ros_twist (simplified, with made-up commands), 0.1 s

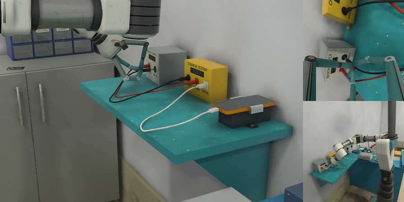R 573 255 32, 72 17 -68, -70 22 -68, 0, tips 0 -5 163, 6 2 168, -8 2 167. Camera 190 -1012 375, 29 91 -31, 95 -31 -1

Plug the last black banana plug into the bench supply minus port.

twist: {linear: {x: 0.014, y: -0.001, z: 0.000}, angular: {x: 0.00, y: 0.00, z: 0.00}}
gripper: {position: 0.000}
thumb: {thumb_x: 0.000, thumb_y: 0.000, thumb_z: 0.000}
index: {index_x: 0.000, index_y: 0.000, index_z: 0.000}
middle: {middle_x: 0.000, middle_y: 0.000, middle_z: 0.000}
